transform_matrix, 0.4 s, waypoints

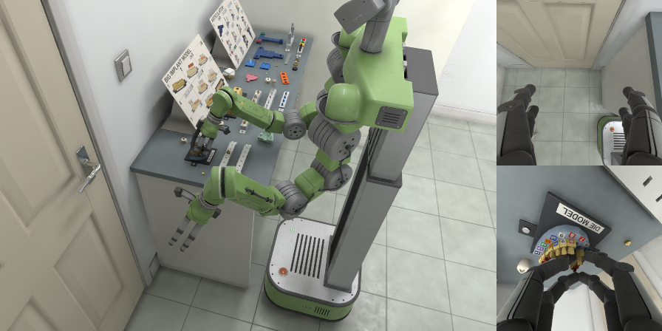R 587 22 49, 38 33 -86, -54 84 7, 7, tips 18 -10 146, 18 13 146, -18 4 146, -18 -6 146. L 442 460 180, 46 0 -89, 0 -100 0, 126, tips 18 74 147, 18 -74 147, -18 -74 147, -18 74 147. Base. Camera 134 1037 1085, 16 -68 -71, -97 -26 3
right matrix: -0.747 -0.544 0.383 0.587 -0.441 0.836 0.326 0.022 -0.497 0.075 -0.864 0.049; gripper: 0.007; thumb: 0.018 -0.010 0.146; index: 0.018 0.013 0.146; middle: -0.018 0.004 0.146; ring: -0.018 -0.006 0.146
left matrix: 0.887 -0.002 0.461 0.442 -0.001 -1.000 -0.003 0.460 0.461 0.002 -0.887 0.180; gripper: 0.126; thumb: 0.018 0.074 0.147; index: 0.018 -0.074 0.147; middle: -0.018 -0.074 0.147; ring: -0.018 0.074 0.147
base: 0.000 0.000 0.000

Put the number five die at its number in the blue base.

right matrix: -0.746 -0.544 0.385 0.587 -0.446 0.837 0.318 0.022 -0.495 0.066 -0.866 0.052; gripper: 0.000; thumb: 0.019 -0.010 0.146; index: 0.018 0.012 0.146; middle: -0.018 0.003 0.146; ring: -0.018 -0.005 0.146
left matrix: 0.888 -0.002 0.461 0.443 -0.001 -1.000 -0.003 0.460 0.461 0.002 -0.888 0.180
